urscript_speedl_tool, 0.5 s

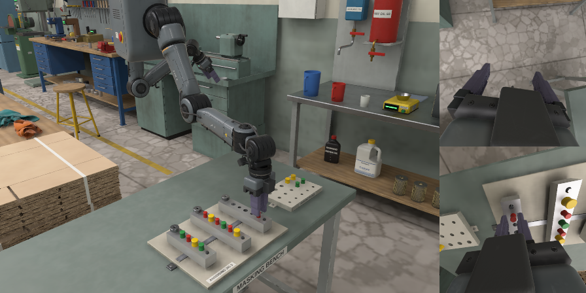R 111 629 976, 0 100 0, -71 0 -71, 22. L -45 441 2000, 51 83 25, 44 0 -90, 94. Base. Camera 1526, -1 39 92, 100 2 0

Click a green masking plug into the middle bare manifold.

speedl(in_tool([-0.025, -0.134, -0.013, 0.00, 0.00, 0.00]), a=5) # right
rq_move(187) # right
speedl(in_tool([0.000, 0.000, 0.000, 0.00, 0.00, 0.00]), a=5) # left
rq_move(0) # left
set_base([0.000, 0.000, 0.000])
